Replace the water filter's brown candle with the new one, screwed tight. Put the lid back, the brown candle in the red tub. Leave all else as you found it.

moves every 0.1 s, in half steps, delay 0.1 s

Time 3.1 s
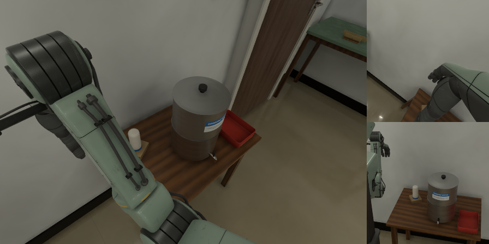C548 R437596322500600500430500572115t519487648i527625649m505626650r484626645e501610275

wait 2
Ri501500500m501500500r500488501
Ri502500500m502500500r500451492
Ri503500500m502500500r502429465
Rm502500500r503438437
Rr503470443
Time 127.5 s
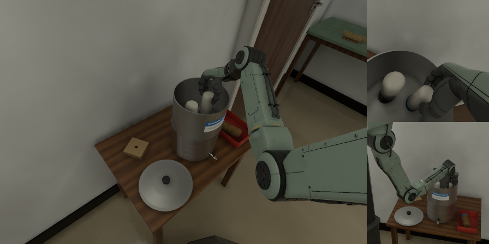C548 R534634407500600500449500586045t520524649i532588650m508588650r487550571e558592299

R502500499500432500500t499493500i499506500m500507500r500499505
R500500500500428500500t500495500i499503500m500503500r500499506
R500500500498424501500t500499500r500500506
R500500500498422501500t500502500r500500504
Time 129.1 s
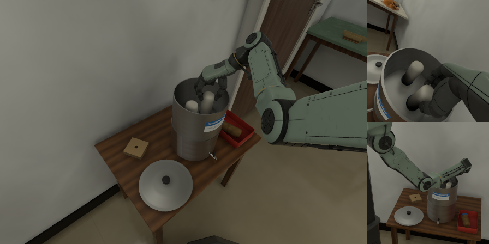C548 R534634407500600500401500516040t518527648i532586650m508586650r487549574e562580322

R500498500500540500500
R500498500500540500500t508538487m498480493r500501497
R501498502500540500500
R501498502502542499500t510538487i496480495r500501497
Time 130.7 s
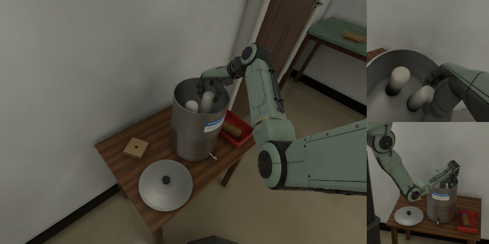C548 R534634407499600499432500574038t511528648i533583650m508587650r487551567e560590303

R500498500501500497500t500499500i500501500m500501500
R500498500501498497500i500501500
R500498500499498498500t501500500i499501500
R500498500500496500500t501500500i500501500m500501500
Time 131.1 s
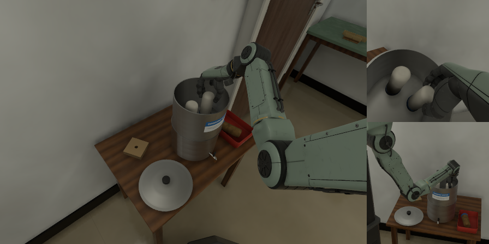C548 R534634407501600500431500572042t510526648i534585650m508589650r487551567e559590304

R500494500t501496500i500504500m500504500
R501482497t505492500i499508500m500509500r500498505
R499464498500502500500t507492500i498508499r500497508
R500440500500506500500t507496501i497504500m500504500r500497508
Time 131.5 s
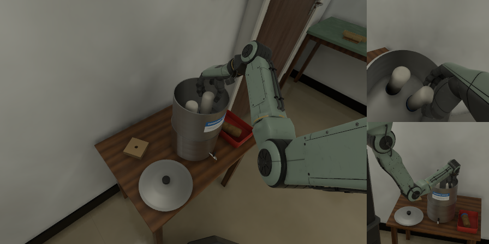C548 R534632407500600500429500571050t512522648i534589650m508593650r487551568e560590304

R492420492500508500500i498501500m500499500r500499507
R479408472498510501500t502501500r500500505
R462422442497508499500t501501500m500497500
R443460414499506498500t501501500
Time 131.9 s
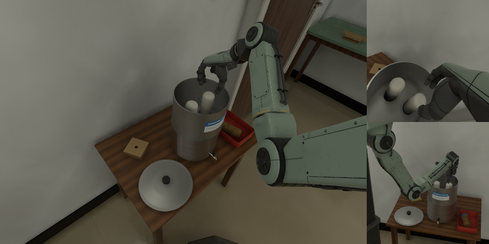C548 R532616404500600500434500575058t518518649i531594650m508596650r487548578e558590305

R428492394m500498500
R426506388498502501500
R428512389498502501500
R428522389498502501500
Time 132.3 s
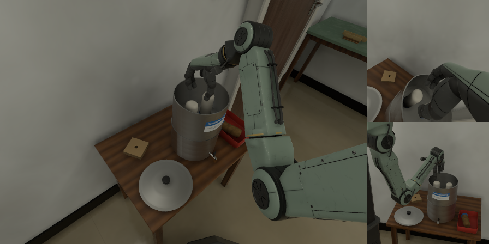C548 R518611383501600501436500577056t519519649i531594650m508594650r487548579e555595289

R432538394i500499500m500499500
R441560404498502501500t501506499i500497499m500497499r500500499
R452584418t500501500i500498500m500499500r500500501
R467606438t500505500i500497500m500497500r499500500
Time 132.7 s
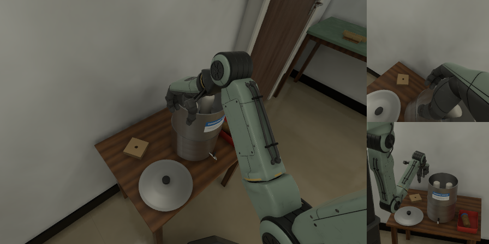C548 R504619360501600501438500578054t519520649i531593650m508592650r487548579e557599269

R478620455t500499500i500500501m500501500r500500501
R485628465t500499500
R490630472i500501500m500501500
R493628475501502502500
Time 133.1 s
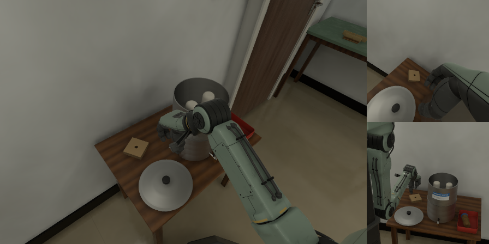C548 R498644349501600500438501578050t519522648i531591650m508592650r487548580e564599256

R494616476
R495598478
R495574485
R497550493
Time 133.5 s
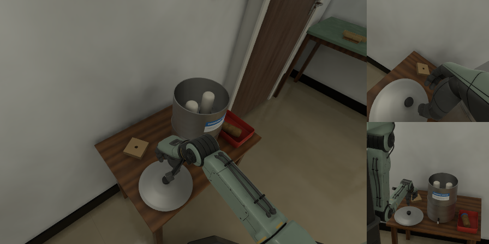C548 R496669343501600500438501579052t519521648i531591650m508592650r487548580e566598253

R498526496
R499510498
hold
hold
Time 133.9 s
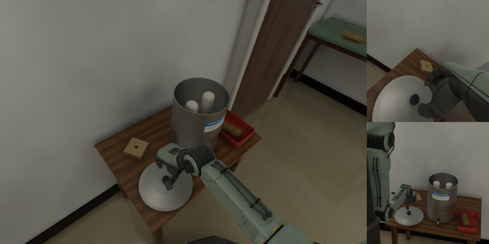C548 R496676342501600500438500579052t519521648i531591650m508592650r487548580e566598253

hold
R498508501t500501500i500499500m500499500
R496522500t500507499i500496499m500497499r500500499
R494540501500498500500t500501500i500498500m500499500r499500500
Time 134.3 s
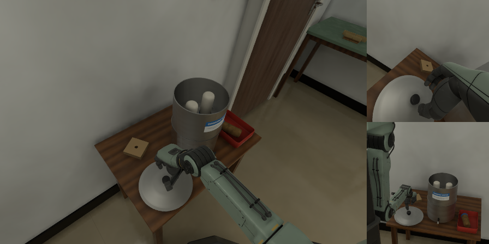C548 R496677342500600500438500579051t519521648i531591650m508591650r487548580e566599253

R494556501t500505500i500497500m500497500r500500499
R494560501t500498501i500501501m500500501r500500501
R496556500t500500501i500499500m500499500
R499542498t500502500i500496500m500496500
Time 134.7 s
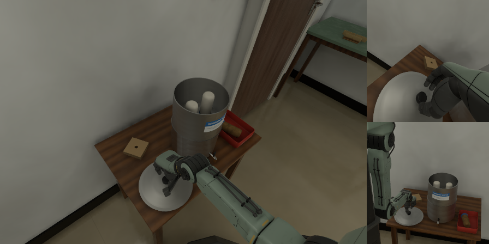C548 R494689342501600500438501578045t519524649i531589650m508589650r486548580e563599257

R500526500t500507500i500492500m500493500
Rt500510500i500489500m500490500
R502504499t500512500i500489500m500489500
Rt500511500i500494500m500489500
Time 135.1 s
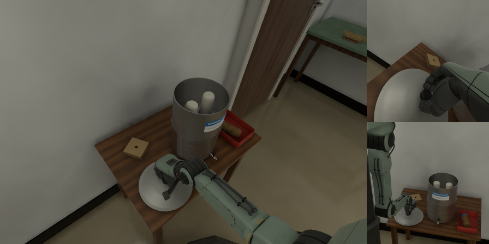C548 R494694342500600500438500578030t519531649i531580650m508581650r486548580e562599259

Rt500498500i500498500m500498500
Rt501514496i499492498m500494497r500500498
R500502500498498501500t503528490i498485495m499488494r500500496
R500500500t503532489i497485495m499487494
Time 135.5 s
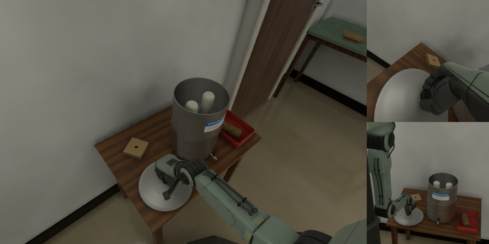C548 R494694342500600500437500578024t520533649i531576650m508577650r486549579e562599259

R500500500500500500500t503528490m499488495r500500496
Rt503529490i497484495m500486494r500500497
Rt503530489r500500497
R500498500t504531489i498483494m500485494r500500497
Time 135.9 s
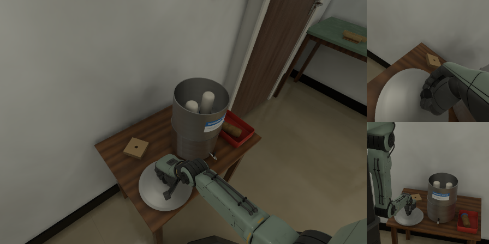C548 R494694342500600500437500578023t519534649i531576650m508577650r487549574e562599259

R500488500t504532489r500501497
R500474500t504532488i497482494r500501497
R498452501t504536486i497481493m499483492r500501497
R497430499t504537485m499482492r500501497
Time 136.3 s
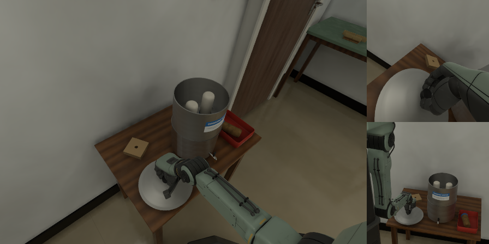C548 R494691342500600499437501578023t519534649i531576650m508577650r486549571e563599258

R497408499t505539484i496479492
R499396498m499481492r500501498
R497392499r500502499
R499392498
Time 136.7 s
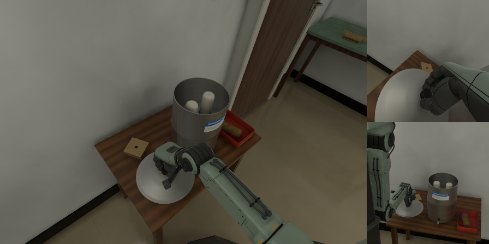C548 R494670342500600500437500578023t519535649i531576650m509577650r486551568e566599253

R498390501
R497390499
R497390499
R497390499
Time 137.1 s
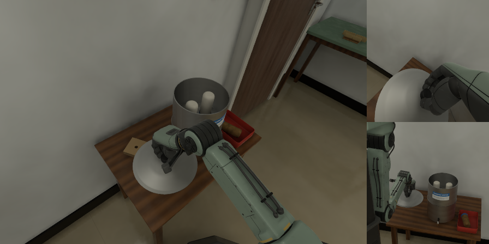C548 R493647341500600500437500578023t519535649i531576650m509577650r486552568e567598252

R497390499
R498390501
R501390506
R507394517499504498500
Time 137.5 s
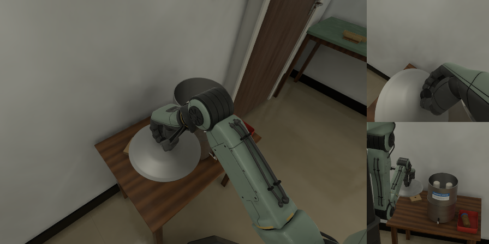C548 R493623341500600500437500578023t519535649i531576650m509577650r486552568e564599256

R520414541499510498500
R534436568500514500500
R546464587500518500500
R551488593500522500500
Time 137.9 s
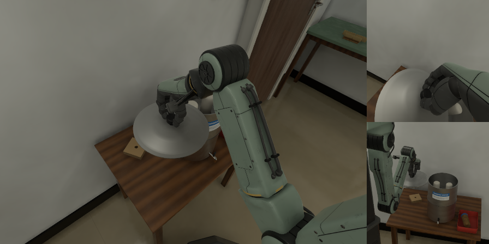C548 R499606352500600500444500583023t519535649i531576650m509577650r486552568e556599267

R552500595499522498500
R553500597499522498500
R553500597502522499500
R553500597502522499500
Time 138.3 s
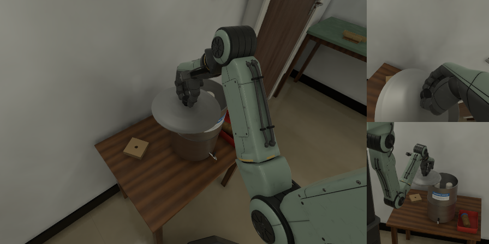C548 R510606372500600499458501591023t519535649i531576650m509577650r486552568e553597280

R552500595502522499500
R551502593502522499500
R544508581504518498500
R534512564504514498500
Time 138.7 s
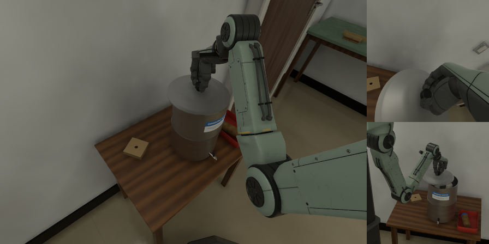C548 R521607393500600498473502596023t519535649i531576650m509577650r486552568e552594293

R520518535502508499500
R508520514502504499500
R501512502
hold
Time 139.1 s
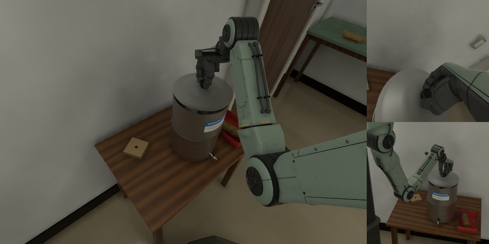C548 R525611400500600499479501598023t519535649i531576650m509577650r486552568e552592297

hold
hold
R498504501
R497510499
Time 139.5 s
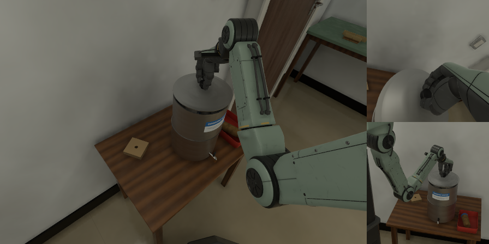C548 R525611400500600499478501598023t519535649i531576650m509577650r486552568e552593297

R499514498
R499516498
R500514500
R500512500
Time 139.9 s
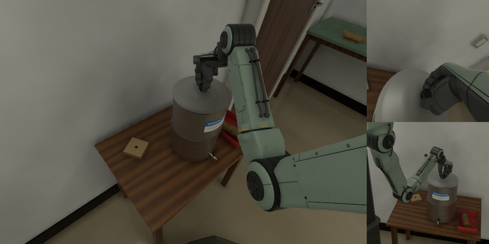C548 R525614399501600499478501598023t519535649i531576650m509577650r486552568e553593295

hold
R501502497
hold
hold
R500498500500500500500
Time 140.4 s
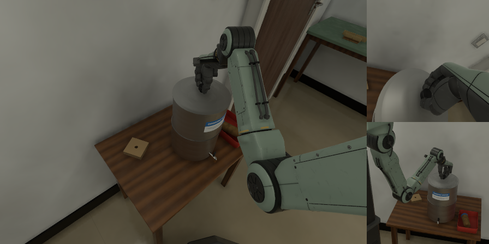C548 R525615399500600500478500598023t519535649i531576650m509577650r486552568e553593295

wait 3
R500500500500498500500t505533488i497482494m499484493
R500502500t502514496i499492498m499493497
R500502500500498500500t499500500i500501500m500500501
R499502498500496500500t500499500m500501500
